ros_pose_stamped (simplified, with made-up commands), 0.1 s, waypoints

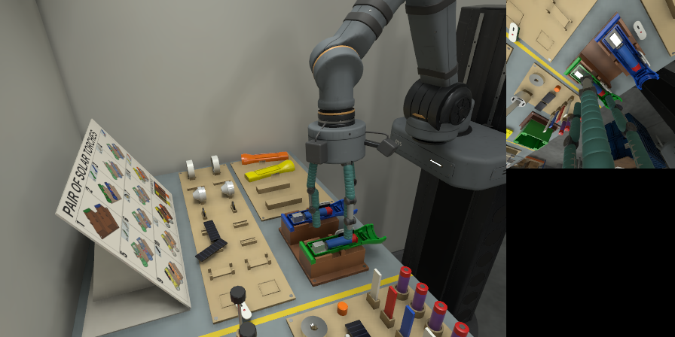R 468 187 910, 1 16 -99, -7 -98 -16, 67. Base. Camera 768 640 1324, -25 -84 -48, -95 31 -6
pose: {position: {x: 0.4681, y: 0.1867, z: 0.9099}, orientation: {x: -0.996, y: 0.034, z: -0.001, w: 0.080}}
gripper: {position: 0.0667}
base: {forward: 0.0000, left: 0.0000, turn_left: 0.000}

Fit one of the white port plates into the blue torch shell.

pose: {position: {x: 0.4953, y: 0.1936, z: 0.9070}, orientation: {x: -0.996, y: 0.055, z: 0.001, w: 0.071}}
base: {forward: 0.0000, left: 0.0007, turn_left: 0.000}
